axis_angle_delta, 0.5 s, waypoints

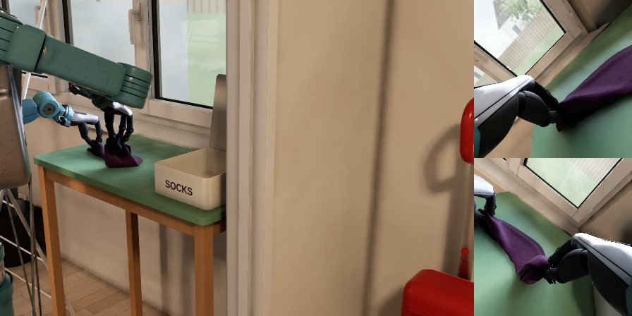R 442 94 94, -4 11 -99, 98 17 -2, 1, tips 15 37 125, 21 53 126, 4 53 126. L 461 329 25, 30 6 -95, -93 -20 -31, 2, tips 15 -36 125, 22 -52 126, 4 -53 126. Base. Camera -186 -1438 522, 54 79 -29, 82 -57 0

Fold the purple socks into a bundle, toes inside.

right position: 3.5 6.0 -2.1; rotation: 0.20 -0.02 0.98 15.3; gripper: 0.0; thumb: 0.1 1.8 -0.6; index: -0.1 -1.0 -0.4; middle: 0.0 -0.6 -0.3
left position: 0.0 0.0 0.0; gripper: 0.0; thumb: 0.1 -1.7 -0.6; index: -0.1 1.0 -0.4; middle: 0.1 0.5 -0.3
base: 0.0 0.0 0.0
